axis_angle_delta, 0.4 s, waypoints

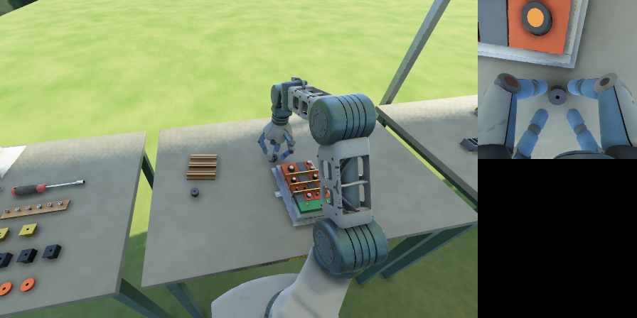R 605 -116 44, 0 0 -100, 61 79 0, 48, tips 0 -33 158, 34 0 157, 0 34 158, -34 0 157. Base. Camera 20 147 651, 69 -14 -71, -20 -98 0

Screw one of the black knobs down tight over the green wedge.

position: 0.0 0.0 -1.3; rotation: 0.07 -0.92 0.38 0.1; gripper: 2.5; thumb: 0.0 1.1 -0.1; index: -1.3 0.0 -0.1; middle: 0.0 -1.2 -0.1; ring: 1.2 0.0 -0.1
base: 0.0 0.0 0.0
